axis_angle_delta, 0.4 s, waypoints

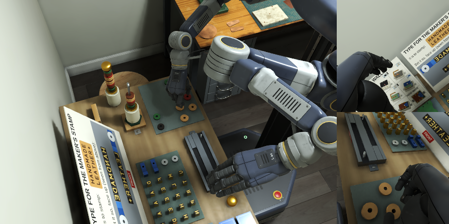R 334 -151 881, -21 20 -96, 68 74 1, 26, tips 16 18 107, 16 75 107, 6 44 74, -10 40 66, -21 39 60. L 420 319 1261, 25 -4 -97, -95 16 -26, 96, tips 15 12 123, 21 -106 124, 4 -106 125, -13 -107 122, -28 -104 102. Base. Camera 669 549 2022, -19 -50 -85, -94 35 0

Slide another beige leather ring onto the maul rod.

right position: -3.1 1.0 -4.4; rotation: -0.07 0.00 1.00 9.5; gripper: 2.6; thumb: 0.0 0.0 -0.1; index: 0.0 0.0 0.0; middle: 0.0 0.0 0.0; ring: 0.0 0.0 -0.1; little: 0.0 0.0 0.0
left position: 0.0 0.0 0.0
base: 0.0 0.0 0.0
